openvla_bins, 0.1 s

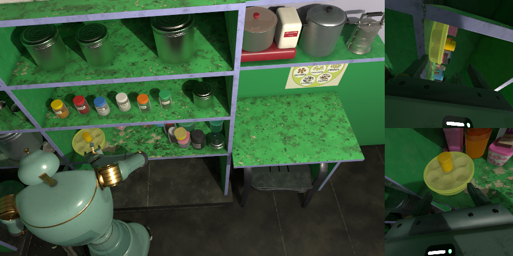R -677 151 2007, -39 -26 88, 87 -42 26, 85. L -822 274 2008, 17 -81 56, -5 -58 -81, 95. Base. Camera 1800, -6 -57 -82

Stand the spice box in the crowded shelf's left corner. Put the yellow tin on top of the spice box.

130 129 126 128 128 128 196 128 128 128 128 128 128 221 128 128 128
